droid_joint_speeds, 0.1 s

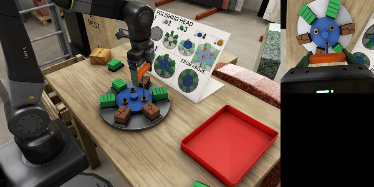R joints 5 20 94 0 67 62, 462 -100 165, 0 0 -100, 92 39 0, 95. Torso joints 415. Base. Camera 67 -642 631, 44 63 -64, 79 -61 -6

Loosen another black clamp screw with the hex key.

[0.00, 0.01, 0.01, 0.00, -0.01, 2.16, 0.22, 0.000, 0.000, 0.000, 0.00]
